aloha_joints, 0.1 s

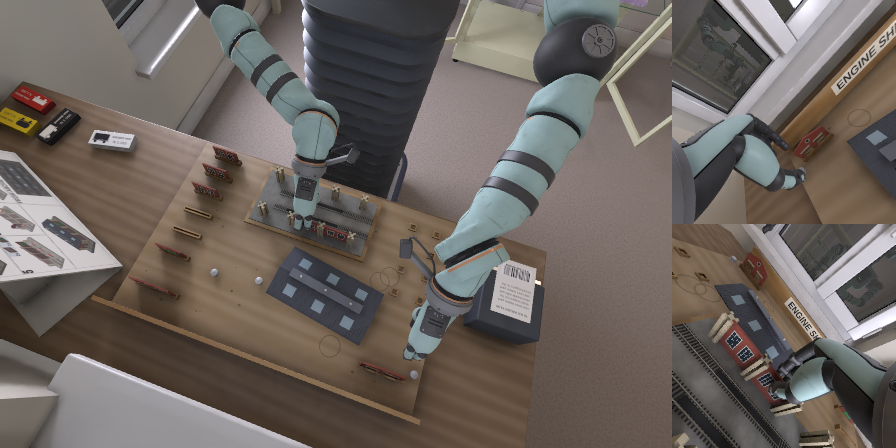R joints 44 12 -70 67 22 -68 94, 494 5 71, 9 -2 -100, 99 10 8, 3, tips 13 31 105, 17 47 105, 3 46 105. L joints 61 29 -66 35 70 -40 37, 662 254 147, 0 0 -100, -100 0 0, 20, tips 13 -17 104, 13 -62 106, 6 -36 62. Torso joints 385. Base. Camera 770 132 758, -39 -9 -92, -33 94 4
[1.062, 0.506, -1.158, 0.607, 1.226, -0.697, 0.645, 0.25, 0.013, -0.017, 0.104, 0.013, -0.062, 0.106, 0.006, -0.036, 0.062, 0.774, 0.206, -1.214, 1.177, 0.388, -1.194, 1.632, 0.03, 0.013, 0.031, 0.105, 0.017, 0.047, 0.105, 0.003, 0.046, 0.105, 0.385, 0.000, 0.000, 0.000]

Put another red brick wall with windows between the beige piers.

[1.062, 0.508, -1.158, 0.612, 1.224, -0.699, 0.649, 0.26, 0.013, -0.016, 0.104, 0.013, -0.062, 0.106, 0.006, -0.037, 0.062, 0.788, 0.228, -1.212, 1.235, 0.427, -1.245, 1.644, 0.19, 0.013, 0.022, 0.105, 0.017, 0.055, 0.105, 0.003, 0.056, 0.105, 0.384, 0.000, 0.000, 0.000]
